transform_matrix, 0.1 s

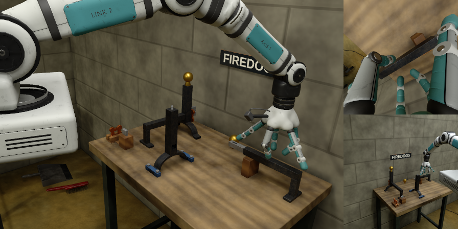R 751 18 126, -1 0 -100, 95 32 -1, 48, tips 0 -32 147, 111 -36 131, 19 25 146, -19 25 146, -113 -37 129. Base. Camera 141 -630 582, 35 86 -38, 93 -36 3
matrix: -0.322 0.947 -0.006 0.751 0.947 0.322 -0.001 0.018 0.001 -0.006 -1.000 0.126; gripper: 0.048; thumb: 0.000 -0.032 0.147; index: 0.111 -0.036 0.131; middle: 0.019 0.025 0.146; ring: -0.019 0.025 0.146; little: -0.113 -0.037 0.129
base: 0.000 0.000 0.000

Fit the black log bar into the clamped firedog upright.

matrix: -0.322 0.947 0.001 0.753 0.947 0.322 0.000 0.018 -0.001 0.001 -1.000 0.119; gripper: 0.047; index: 0.113 -0.037 0.129; middle: 0.019 0.026 0.147; ring: -0.019 0.026 0.147; little: -0.113 -0.036 0.130
